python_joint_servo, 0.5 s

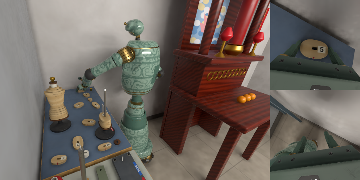R joints -41 6 6 113 24 -45 6, 207 -300 733, 49 0 -87, 0 -100 0, 62. L joints 60 22 -97 64 26 -29 74, 609 106 816, 66 -28 -70, -38 -92 2, 91. Torso joints 406. Base. Camera -380 1180 1485, 30 -86 -42, -93 -36 8
right.servo_j([-0.712, 0.109, 0.109, 1.967, 0.418, -0.789, 0.112])
right.gripper.move(0.062)
left.servo_j([1.049, 0.385, -1.688, 1.109, 0.451, -0.503, 1.291])
left.gripper.move(0.091)
torso.move(0.406)
base.move(0.000, 0.000, 0.000)

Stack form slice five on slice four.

right.servo_j([-0.712, 0.109, 0.109, 1.966, 0.417, -0.787, 0.111])
left.servo_j([1.127, 0.460, -1.703, 1.282, 0.534, -0.630, 1.335])
left.gripper.move(0.087)
